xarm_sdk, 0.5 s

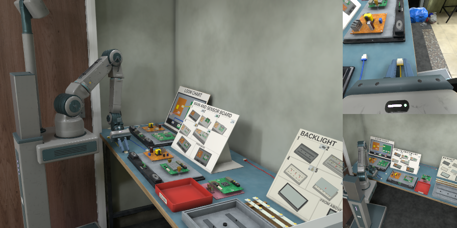R 317 -125 837, -7 -78 -62, -100 9 0, 19. Base. Camera -392 -1655 1431, 54 81 -23, 83 -55 0
arm.set_servo_cartesian([317.2, -124.9, 837.3, 179.7, -51.9, -94.8])
arm.set_gripper_position(146)
base.move(0.0, 0.0, 0.0)

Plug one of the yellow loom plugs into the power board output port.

arm.set_servo_cartesian([369.8, -104.3, 868.3, 180.1, -41.1, -94.5])
arm.set_gripper_position(0)
